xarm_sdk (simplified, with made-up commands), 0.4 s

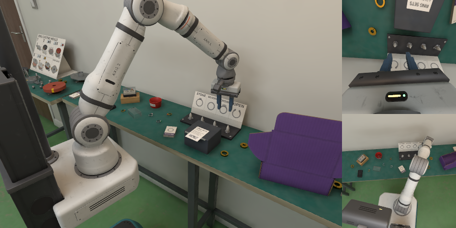R 598 -136 946, 13 5 -99, -36 93 0, 38. Base. Camera -162 -683 1442, 56 67 -50, 76 -65 -3
arm.set_servo_cartesian([598.2, -135.7, 945.6, -179.9, 8.0, -158.7])
arm.set_gripper_position(293)
base.move(0.0, 0.0, 0.0)

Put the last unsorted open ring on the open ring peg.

arm.set_servo_cartesian([583.6, -132.0, 960.4, -180.0, 7.8, -158.7])
base.move(-0.1, 0.0, 0.0)
